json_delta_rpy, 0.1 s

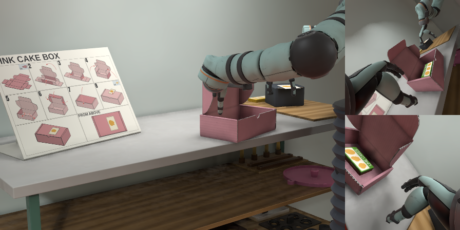R 421 -35 108, -4 4 -100, 100 7 -4, 70, tips 12 -2 105, 18 81 106, 3 81 105. L 405 336 130, 29 -41 -87, -58 64 -50, 61, tips 13 -2 104, 18 -76 105, 4 -77 105. Base. Camera -455 1507 385, 65 -74 -20, -75 -66 -2

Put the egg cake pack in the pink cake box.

{"right": {"position": {"x": 11.0, "y": -19.8, "z": 2.1}, "rotation": {"roll": -0.4, "pitch": 0.0, "yaw": -1.3}}, "left": {"grip": 0.77}}
